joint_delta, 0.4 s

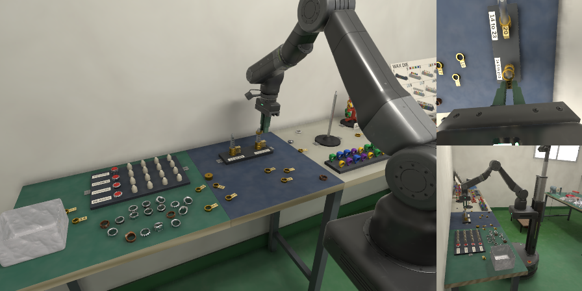R joints -9 56 62 6 62 89, 682 57 901, -2 9 -100, 99 12 0, 13. Torso joints 485. Base. Camera -235 500 1358, 86 -23 -47, -27 -96 -3

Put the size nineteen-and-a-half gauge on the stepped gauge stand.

R499530508502460496487 B500500500
